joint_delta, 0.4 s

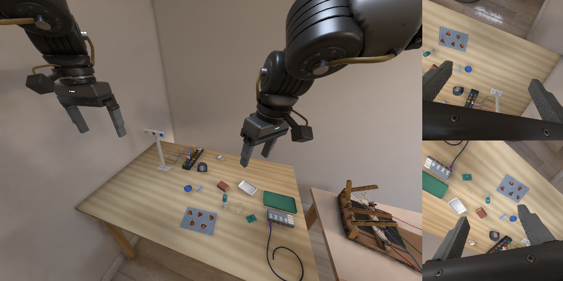R joints 140 10 -108 103 -63 42 146, 458 -47 486, 7 10 -99, -66 75 2, 70. L joints -14 147 35 104 -80 54 135, 419 371 550, 0 0 -100, 0 100 0, 110. Torso joints 789. Base. Camera 139 16 727, 83 16 -53, 18 -98 0

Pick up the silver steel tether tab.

R462579476695586289281490 L499500500499501499500500 B500500500
